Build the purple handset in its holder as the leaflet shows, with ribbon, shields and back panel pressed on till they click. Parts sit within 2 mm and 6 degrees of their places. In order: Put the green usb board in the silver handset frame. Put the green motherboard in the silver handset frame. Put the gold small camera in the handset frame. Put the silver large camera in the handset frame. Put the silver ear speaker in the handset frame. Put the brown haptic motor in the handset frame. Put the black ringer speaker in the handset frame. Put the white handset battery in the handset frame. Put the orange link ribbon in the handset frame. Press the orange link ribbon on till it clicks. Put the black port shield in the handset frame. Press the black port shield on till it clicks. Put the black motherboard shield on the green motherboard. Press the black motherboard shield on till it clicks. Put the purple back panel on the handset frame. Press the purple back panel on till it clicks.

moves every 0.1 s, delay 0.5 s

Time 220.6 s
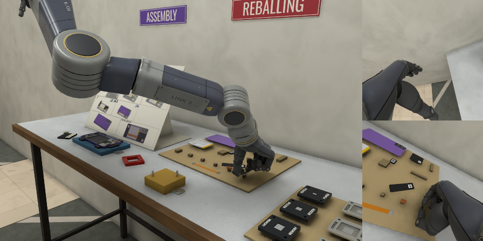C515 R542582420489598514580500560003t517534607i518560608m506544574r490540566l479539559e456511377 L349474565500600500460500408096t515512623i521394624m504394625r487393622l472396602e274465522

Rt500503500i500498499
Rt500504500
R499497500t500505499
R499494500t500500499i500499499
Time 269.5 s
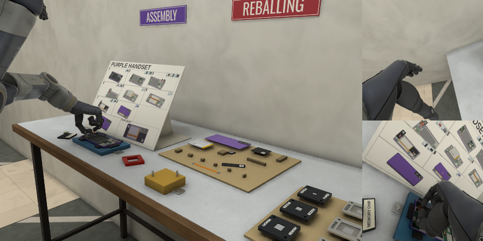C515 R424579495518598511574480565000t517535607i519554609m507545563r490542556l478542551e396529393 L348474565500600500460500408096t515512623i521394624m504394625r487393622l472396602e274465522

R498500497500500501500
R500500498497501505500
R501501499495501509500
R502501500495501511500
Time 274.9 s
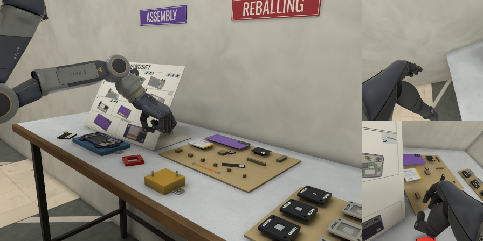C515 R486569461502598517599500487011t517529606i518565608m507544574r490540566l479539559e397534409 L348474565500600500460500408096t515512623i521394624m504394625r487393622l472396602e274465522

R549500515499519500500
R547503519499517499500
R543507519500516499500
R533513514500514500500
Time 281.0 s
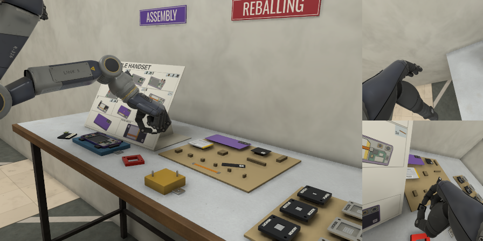C515 R479569462508599508600492499005t518532607i518560608m507545563r490543556l478542551e393532405 L348474566500600500460500408096t515512623i521394624m504394625r487393622l472396602e274465522

R458500527499482498500
R459500527499482498500
R459501527499482498500
R460505526500483498500t499504497
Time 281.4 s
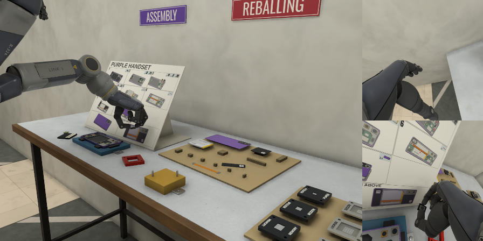C515 R463569473508599507597491523005t518532607i518560608m507545563r490543556l478542551e391528397 L348474565500600500460500408096t515512623i521394624m504394625r487393622l472396602e274465522

R463511524500483498500
R472517518500485499500
R481520512500489499500
R490515505500494500500
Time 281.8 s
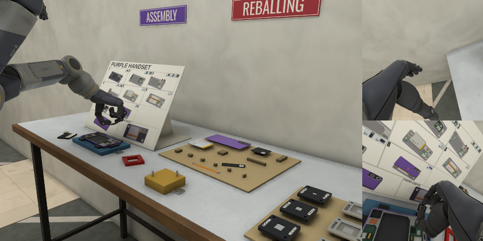C515 R442569487510599507585488552005t518532607i518560608m507545563r490543556l478542551e395528393 L348474565500600500460500408096t515512623i521394624m504394625r487393622l472396602e274465522

R498508501
R501503499
hold
hold
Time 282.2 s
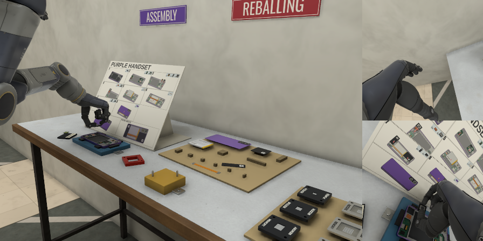C515 R428575497511599509570486570005t518532606i518560609m507545563r490543556l478542551e401531394 L348474566500600500460500408096t515512623i521394624m504394625r487393622l472396602e274465522

R501503499500501499500
R502507499500502499500
R502507499500502499500
R501505499
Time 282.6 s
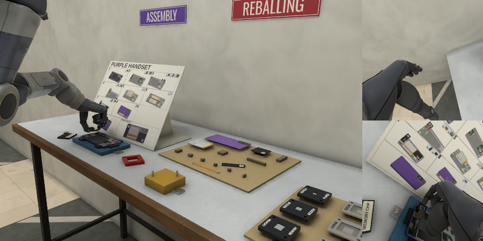C515 R426578498511599509567486573005t518532606i518560609m507545563r490543556l478542551e401531395 L348474565500600500460500408096t515512623i521394624m504394625r487393622l472396602e274465522

hold
hold
R499500497
R498500496
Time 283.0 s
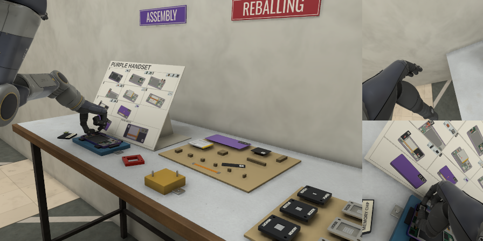C515 R426580498512599509568485571005t518532606i518560609m507545563r490543556l478542551e402531395 L348474565500600500460500408096t515512623i521394624m504394625r487393622l472396602e274465522

R500500498498501503500
R500501499496501506500
R500500500
R500500500500500502500
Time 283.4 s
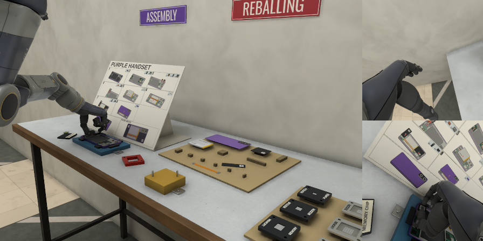C515 R426581498512599509569485571005t518532606i518560609m507545563r490543556l478542551e402532395 L348474565500600500460500408096t515512623i521394624m504394625r487393622l472396602e274465522

R500501500503499504500
R501501499507499507500
R501501498509499509500
R502501497508499509500
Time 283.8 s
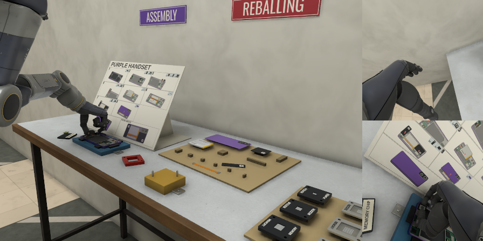C515 R426581498508600506570491571005t518533606i518561609m507545563r490543556l478542551e402532396 L348474565500600500460500408096t515512623i521394624m504394625r487393622l472396602e274465522

R501501498505500505500
R501500498
hold
hold
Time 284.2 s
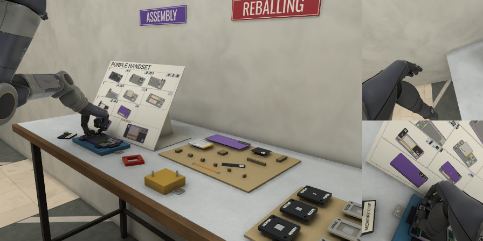C515 R426581498502599510570491571005t517533606i518560609m507545563r490543556l478542551e400531395 L348474565500600500460500408096t515512623i521394624m504394625r487393622l472396602e274465522

Rt500502499i501495497
Rt500501499i500498499
Rt500499500i500501500
Rt500497500i500502500
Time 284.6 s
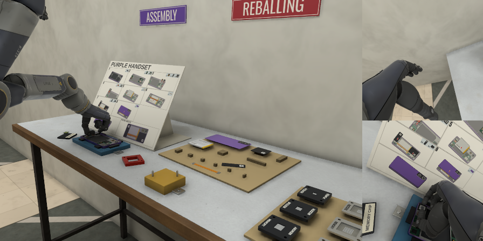C515 R426581498494598518570491571005t517533606i518560609m507545563r490543556l478542551e398529392 L348474565500600500460500408096t515512623i521394624m504394625r487393622l472396602e274465522

Rt500496500i500504500
R500500499t500497500
Rt500499500i499503500
Ri499502500
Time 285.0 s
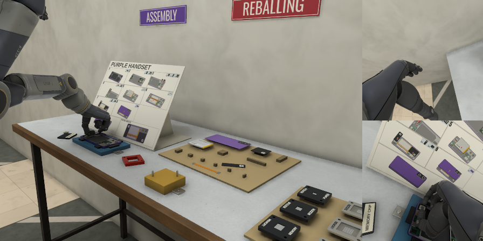C515 R426581498494598518570491571005t517533606i518561609m507545563r490543556l478542551e398529392 L348474565500600500460500408096t515512623i521394624m504394625r487393622l472396602e274465522

hold
R501499499
R501496499
R502490499499500501500m500499502r500499502l500499502
